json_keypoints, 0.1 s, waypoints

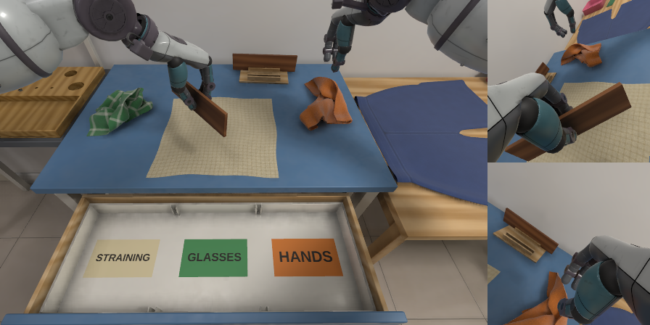R 867 -248 278, 7 0 -100, 100 1 7, 26, tips 22 35 153, 34 81 154, 9 81 154. L 709 116 256, 0 1 -100, -67 74 0, 2, tips 21 -49 153, 33 -71 154, 10 -72 154. Base. Head 0 50. Camera 231 1 599, 64 0 -77, 0 -100 0
{"right": {"points": [858.9, -248.2, 397.5, 843.9, -248.4, 276.2, 889.7, -248.2, 279.3], "thumb": [21.7, 34.7, 153.3], "index": [33.5, 81.0, 154.5], "middle": [8.8, 81.1, 154.3]}, "left": {"points": [708.8, 115.0, 375.6, 701.9, 124.0, 255.6, 716.8, 107.6, 255.6], "thumb": [21.4, -48.6, 152.6], "index": [33.4, -70.6, 154.1], "middle": [9.8, -71.7, 154.3]}, "base": [0.0, 0.0, 0.000], "head": [-0.001, 0.874]}

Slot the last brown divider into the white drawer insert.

{"right": {"points": [894.4, -217.8, 387.1, 883.9, -218.5, 265.4, 929.8, -218.2, 270.1], "thumb": [21.6, 34.8, 153.3], "index": [33.6, 80.9, 154.5], "middle": [8.8, 81.0, 154.3]}, "left": {"points": [649.8, 135.1, 365.6, 643.8, 144.2, 245.7, 654.9, 127.5, 245.5], "thumb": [24.3, -72.1, 143.0], "index": [31.3, -58.8, 149.4], "middle": [8.3, -60.5, 149.4]}, "base": [-0.5, 0.1, 0.000], "head": [-0.001, 0.873]}
